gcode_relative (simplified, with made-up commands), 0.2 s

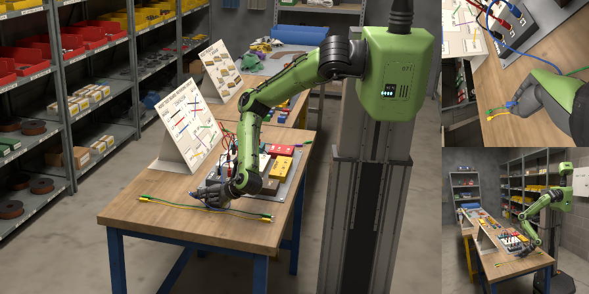R 72 -580 845, 0 -98 -18, -65 14 -74, 2, tips 14 34 125, 16 57 126, 7 45 63, -10 43 56. Base. Camera 1561 -299 1676, -91 -12 -40, -14 99 1

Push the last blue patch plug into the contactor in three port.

G91 G1 X6.2 Y20.0 Z0.2 A-0.7 B-6.1 C-3.9 S0.1
